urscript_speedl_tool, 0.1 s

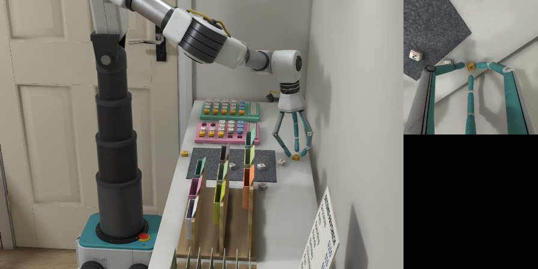R 296 824 1692, 14 99 -3, 95 -13 29, 34, tips 0 -24 200, 20 12 200, -20 12 200. Base. Camera 853, 0 41 91, 100 0 0

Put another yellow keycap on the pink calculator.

speedl(in_tool([0.000, 0.002, 0.037, 0.00, 0.00, 0.00]), a=5)
rq_move(205)
set_thumb([0.000, 0.000, 0.000])
set_index([0.000, 0.000, 0.000])
set_middle([0.000, 0.000, 0.000])
set_base([0.000, 0.000, 0.00])
